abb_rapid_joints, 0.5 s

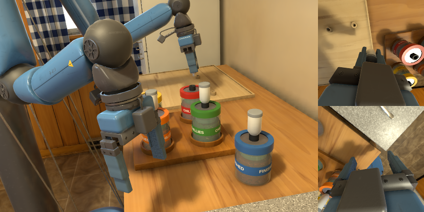R joints 36 -2 116 0 -106 0, 370 -430 125, 11 -8 -99, -60 -80 0, 94. L joints -13 16 97 0 -103 0, 551 106 148, 17 -4 -98, -24 -97 -1, 28. Torso joints 829. Base. Camera 416 -826 410, -1 92 -39, 99 -4 -10
T_ROB_R: MoveAbsJ [36.5,-1.9,116.2,-0.1,-106.2,0.3], vmax, fine, tool0;
T_ROB_R: g_MoveTo 94.0;
T_ROB_L: MoveAbsJ [-13.3,16.5,97.1,-0.3,-103.2,-0.4], vmax, fine, tool0;
T_ROB_L: g_MoveTo 28.2;
Set_torso [828.7];
Set_base [0.0,0.0,0.0];

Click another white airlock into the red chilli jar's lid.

T_ROB_L: MoveAbsJ [-26.4,20.3,96.4,-0.1,-106.5,0.1], vmax, fine, tool0;
T_ROB_L: g_MoveTo 18.3;
Set_base [0.0,0.1,0.0];
